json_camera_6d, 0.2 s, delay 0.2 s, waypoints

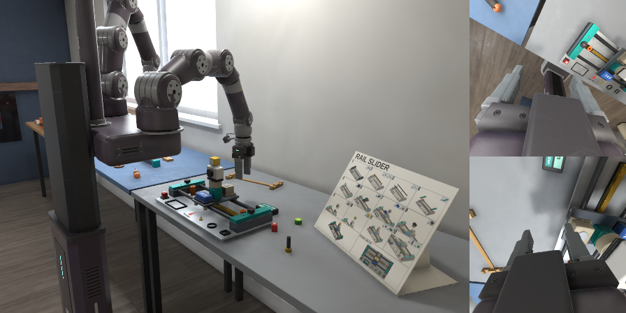R 34 69 1517, 1 97 25, -50 22 -84, 58. L -349 -183 1621, 1 97 24, 85 12 -52, 85. Base. Camera 567, -1 -97 -24
{"right": {"position": [0.034, 0.069, 1.517], "rotation": [0.868, 0.116, -0.483, -0.497, 0.217, -0.840], "gripper": 0.058}, "left": {"position": [-0.349, -0.183, 1.621], "rotation": [0.532, -0.213, 0.819, 0.846, 0.121, -0.519], "gripper": 0.085}, "base": [0.000, 0.000, 0.000]}

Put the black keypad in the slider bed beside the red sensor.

{"right": {"position": [0.082, 0.082, 1.465], "rotation": [0.751, 0.149, -0.643, -0.660, 0.193, -0.726], "gripper": 0.058}, "left": {"position": [-0.350, -0.183, 1.621], "rotation": [0.528, -0.215, 0.821, 0.849, 0.123, -0.514], "gripper": 0.085}, "base": [0.000, 0.000, 0.000]}
